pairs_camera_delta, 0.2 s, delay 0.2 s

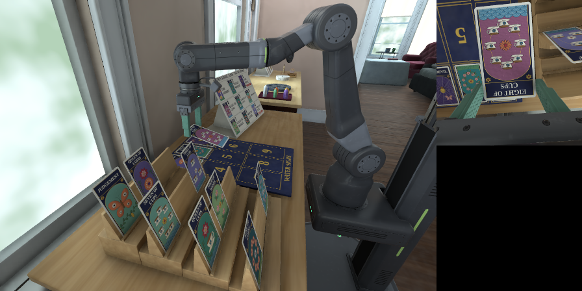R -84 -60 709, 1 88 47, -31 45 -83, 80. Base. Camera 467, 0 -88 -48

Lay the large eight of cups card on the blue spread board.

position x=+7 y=+15 z=+13 rotation rx=-1.3 ry=+1.9 rz=-2.8 grip=-3 | base forward=+0 left=+0 turn_left=+0.0
